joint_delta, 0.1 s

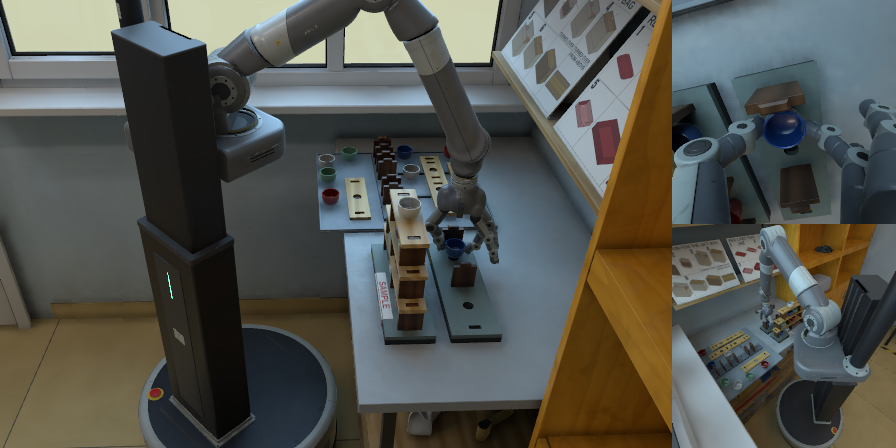R joints 49 50 -8 101 4 33 -15, 373 -451 66, 0 -1 -100, 53 -85 1, 41, tips 0 -33 176, 30 94 176, 0 31 178, -30 95 176. Torso joints 861. Base. Camera -738 -1117 1015, 59 57 -58, 70 -71 1

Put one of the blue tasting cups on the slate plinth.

R503502504508509477503485t500508498i500500500m500486497r500501500 B500500500
